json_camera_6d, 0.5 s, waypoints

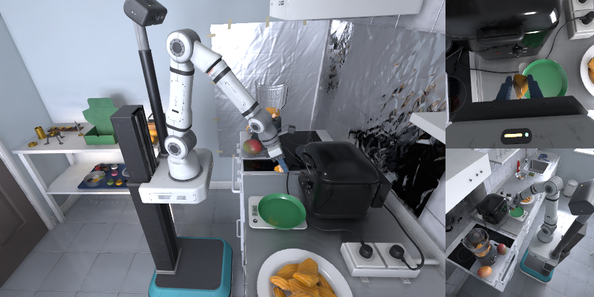R 249 72 915, 51 77 40, -8 50 -86, 33. Base. Camera 736, -5 -85 -52
{"arm": {"position": [0.249, 0.072, 0.915], "rotation": [0.859, -0.407, -0.310, -0.076, 0.498, -0.864], "gripper": 0.033}, "base": [0.000, 0.000, 0.000]}

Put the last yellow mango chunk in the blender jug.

{"arm": {"position": [0.255, -0.108, 0.967], "rotation": [0.722, -0.675, -0.153, 0.244, 0.455, -0.857], "gripper": 0.032}, "base": [0.000, 0.000, 0.000]}
